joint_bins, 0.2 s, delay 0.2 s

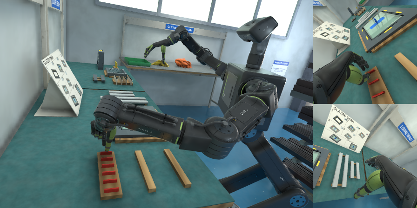R joints 109 67 -76 110 -104 82 -137, 497 -305 294, 17 0 -99, 99 0 17, 96, tips 15 -12 123, 21 106 124, 4 106 125, -13 107 122, -28 104 102. L joints 67 54 -57 62 109 -77 -65, 559 352 56, 3 -8 -100, -41 91 -9, 15, tips 15 -32 124, 24 -62 125, 6 -62 125, -10 -40 66, -21 -39 60. Torso joints 326. Base. Camera 378 952 454, 5 -94 -34, -98 -10 14

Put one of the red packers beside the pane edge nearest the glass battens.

128 128 128 128 128 128 128 255 128 128 128 128 128 128 128 128 128 128 128 128 128 128 128 126 125 128 125 127 130 126 39 128 128 128 128 128 128 128 128 128 128 128 128 128 128 128 128 128 128 128
